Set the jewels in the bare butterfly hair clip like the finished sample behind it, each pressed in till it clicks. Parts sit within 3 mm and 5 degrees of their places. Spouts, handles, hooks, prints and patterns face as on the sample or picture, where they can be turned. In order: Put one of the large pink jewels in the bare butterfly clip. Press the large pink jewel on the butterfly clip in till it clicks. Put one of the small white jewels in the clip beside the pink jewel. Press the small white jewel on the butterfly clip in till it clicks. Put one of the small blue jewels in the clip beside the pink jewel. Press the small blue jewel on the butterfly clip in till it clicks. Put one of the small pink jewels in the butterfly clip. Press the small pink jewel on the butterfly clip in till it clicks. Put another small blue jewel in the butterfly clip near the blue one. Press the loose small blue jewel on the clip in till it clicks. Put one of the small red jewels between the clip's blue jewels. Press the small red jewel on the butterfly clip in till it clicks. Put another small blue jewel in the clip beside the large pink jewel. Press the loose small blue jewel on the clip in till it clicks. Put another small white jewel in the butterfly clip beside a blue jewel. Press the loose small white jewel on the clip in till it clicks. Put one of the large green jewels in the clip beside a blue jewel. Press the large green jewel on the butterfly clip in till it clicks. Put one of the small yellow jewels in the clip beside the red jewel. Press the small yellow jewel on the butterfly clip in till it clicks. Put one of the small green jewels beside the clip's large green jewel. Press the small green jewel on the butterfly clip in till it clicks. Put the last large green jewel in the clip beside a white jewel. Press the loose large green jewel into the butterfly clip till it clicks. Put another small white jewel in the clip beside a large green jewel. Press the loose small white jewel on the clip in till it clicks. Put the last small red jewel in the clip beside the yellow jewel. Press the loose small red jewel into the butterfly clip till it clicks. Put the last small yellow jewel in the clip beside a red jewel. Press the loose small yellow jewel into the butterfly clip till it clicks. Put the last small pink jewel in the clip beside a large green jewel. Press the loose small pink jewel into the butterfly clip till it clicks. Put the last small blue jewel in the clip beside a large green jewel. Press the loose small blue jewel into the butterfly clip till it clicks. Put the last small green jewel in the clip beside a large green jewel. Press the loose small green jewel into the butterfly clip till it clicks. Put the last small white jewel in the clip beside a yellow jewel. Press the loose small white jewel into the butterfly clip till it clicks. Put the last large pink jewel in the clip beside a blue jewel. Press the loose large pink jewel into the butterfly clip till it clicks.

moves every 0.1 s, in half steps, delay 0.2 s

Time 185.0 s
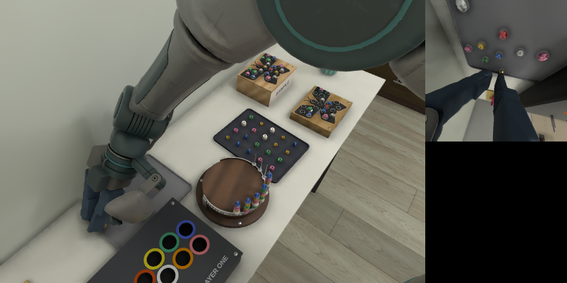C551 R444635307455578456571501430010e527515300

R502488499
R499482496498500501500
R502480496496500501500
R503482498491504504500
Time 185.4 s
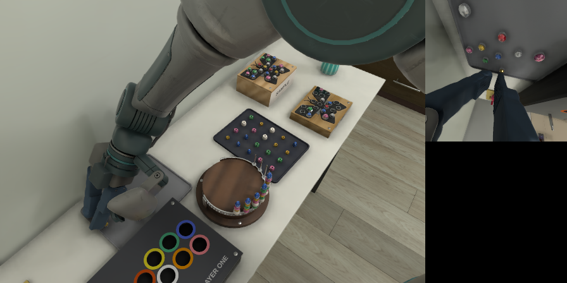C551 R444634307455578456571501430010e528514300

R506486498484506506500
R508492497478510510500
R508494497474512512500
R508496497474512512500
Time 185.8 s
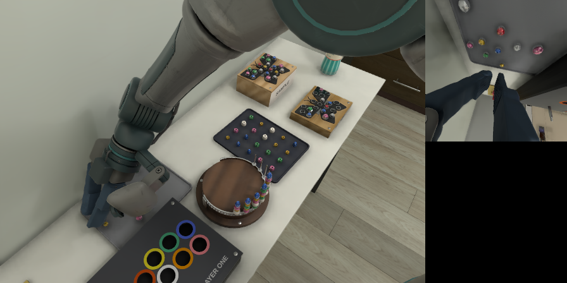C551 R445631307452574452569498428010e529513301

R507494500474512512500
R508496497477510513500
R508498497482510509500
R503496498488506508500
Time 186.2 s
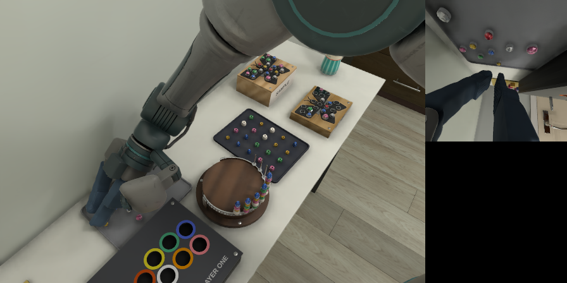C551 R446630307442560445564490423010e531517306

R502496499493504504500
R502498499497502502500
hold
hold
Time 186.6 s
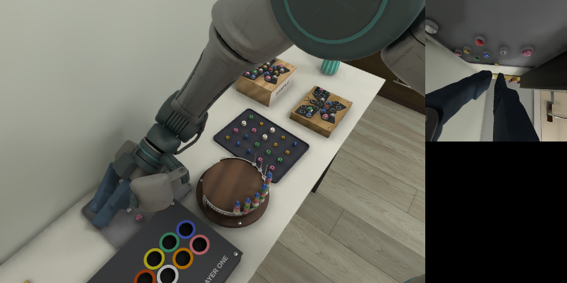C551 R447630307437552442561487422010e531520309

hold
R498506494500488500500
R495514489500480500500
R495520489499480498500
